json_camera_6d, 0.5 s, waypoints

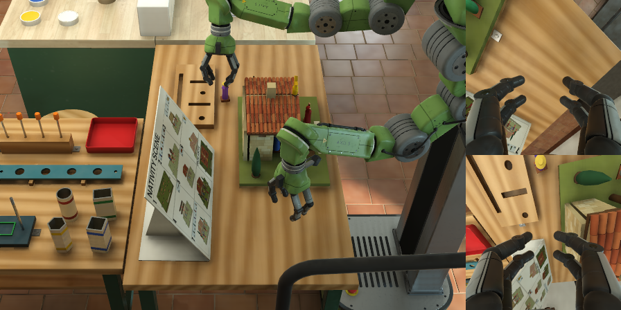R -42 -236 1914, -3 86 51, 99 10 -10, 33, tips 18 -25 147, 18 25 146, -18 24 147, -18 -25 147. L 150 132 1634, 0 70 71, 58 58 -57, 60, tips 19 38 147, 18 -38 147, -18 -38 146, -18 37 146. Base. Camera 1383, 1 -70 -71
{"right": {"position": [-0.042, -0.236, 1.914], "rotation": [0.139, -0.497, 0.856, 0.990, 0.098, -0.104], "gripper": 0.033, "thumb": [0.018, -0.025, 0.147], "index": [0.018, 0.025, 0.146], "middle": [-0.018, 0.024, 0.147], "ring": [-0.018, -0.025, 0.147]}, "left": {"position": [0.150, 0.132, 1.634], "rotation": [0.817, -0.407, 0.408, 0.576, 0.582, -0.574], "gripper": 0.060, "thumb": [0.019, 0.038, 0.147], "index": [0.018, -0.038, 0.147], "middle": [-0.018, -0.038, 0.146], "ring": [-0.018, 0.037, 0.146]}, "base": [0.000, 0.000, 0.000]}

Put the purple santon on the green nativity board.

{"right": {"position": [-0.048, -0.253, 1.999], "rotation": [-0.161, -0.454, 0.876, 0.986, -0.119, 0.120], "gripper": 0.033, "thumb": [0.018, -0.025, 0.147], "index": [0.018, 0.025, 0.146], "middle": [-0.018, 0.025, 0.147], "ring": [-0.018, -0.025, 0.147]}, "left": {"position": [0.150, 0.132, 1.634], "rotation": [0.817, -0.408, 0.407, 0.576, 0.581, -0.575], "gripper": 0.060, "thumb": [0.019, 0.039, 0.147], "index": [0.018, -0.038, 0.147], "middle": [-0.018, -0.037, 0.146], "ring": [-0.018, 0.037, 0.146]}, "base": [0.000, 0.000, 0.000]}
